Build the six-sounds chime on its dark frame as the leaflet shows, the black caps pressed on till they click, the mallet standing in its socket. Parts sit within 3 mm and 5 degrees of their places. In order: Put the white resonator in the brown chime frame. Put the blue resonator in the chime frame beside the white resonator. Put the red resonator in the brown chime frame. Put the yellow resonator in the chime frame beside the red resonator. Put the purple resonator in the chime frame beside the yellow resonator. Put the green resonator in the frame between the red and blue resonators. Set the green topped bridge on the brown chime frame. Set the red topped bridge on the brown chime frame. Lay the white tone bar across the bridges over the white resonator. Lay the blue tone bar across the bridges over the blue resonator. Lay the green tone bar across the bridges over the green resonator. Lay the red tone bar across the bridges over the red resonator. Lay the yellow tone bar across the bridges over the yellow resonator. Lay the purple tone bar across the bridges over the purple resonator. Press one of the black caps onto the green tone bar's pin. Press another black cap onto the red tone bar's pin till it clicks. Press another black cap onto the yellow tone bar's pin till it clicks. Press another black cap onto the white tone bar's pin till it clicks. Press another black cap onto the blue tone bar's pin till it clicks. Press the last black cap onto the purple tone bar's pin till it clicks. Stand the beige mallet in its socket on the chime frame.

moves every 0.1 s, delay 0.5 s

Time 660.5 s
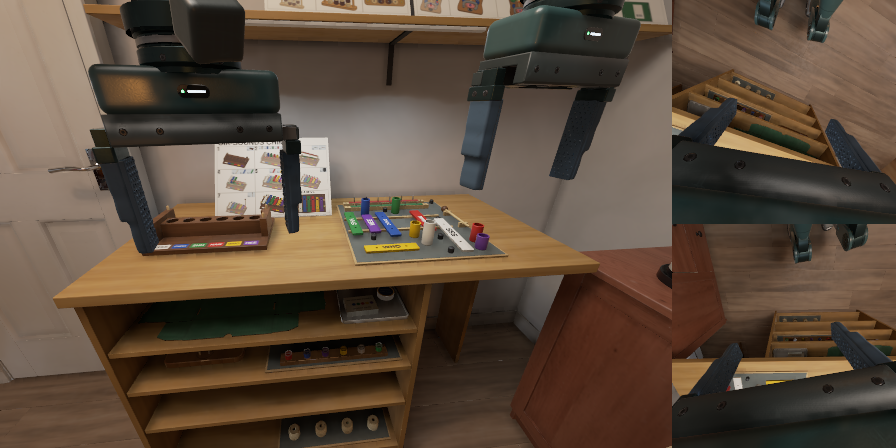C524 R545516311500600500406500467110e599485264 L476526299500600499405500467110e421484249 E482524

hold
R500498500 L500498500
R500492500e500492500 L500492500e500492500
R500484500e500483500 L500484500e500483500
R500477500e500478500 L500477500e500478500
R500473500e498477500 L500473500e501478500
R500475500e499478500 L500475500e501478500
R500478500e500478500 L500478500e500478500
R500479500e500478500 L500480500e500478500
R500479500e500478500 L500479500e500479500
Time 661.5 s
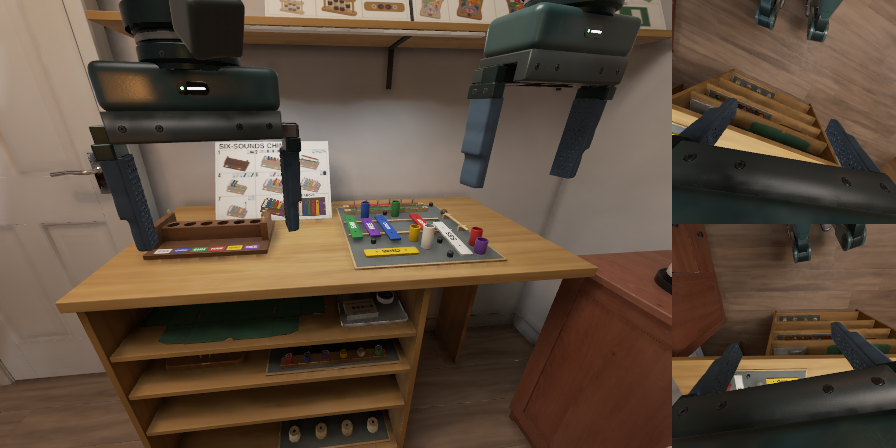C524 R545516311500600500406500467110e599486264 L476526299500600499405500467110e421485249 E482524

R500479500e500479500 L500479500e500479500
R500482500e501480500 L500481500e499479500
R500487500e503482500 L500487500e498481500
hold
hold
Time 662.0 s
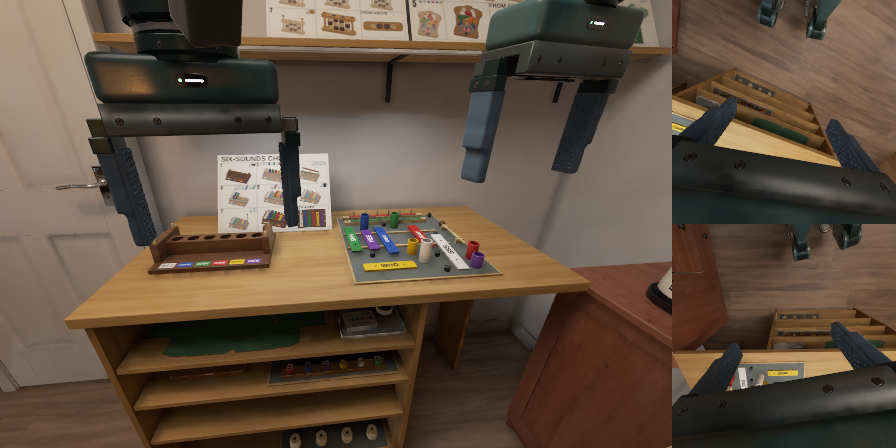C524 R545514311500600500406500467110e598485264 L475525299500600499405500467110e421484249 E482524

hold
hold
hold
hold
R501499501
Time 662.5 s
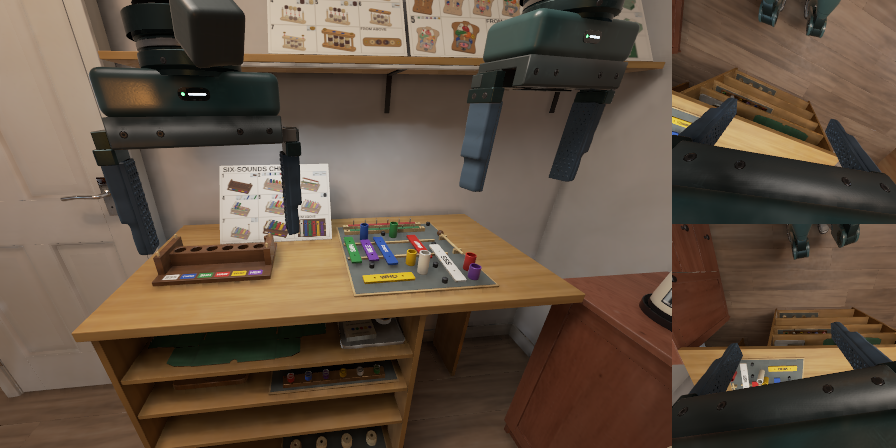C524 R545517311500600500406500466110e599485264 L476527299500600499405500467110e421484250 E482524

R503499501501501502500
R506499502501502504500
R510499504502504505500e510507495
R513499506502505507500e513509492
R515499506503505509500e516512491
R518499507503506511500e520516492
R520500509503507512500e521520492
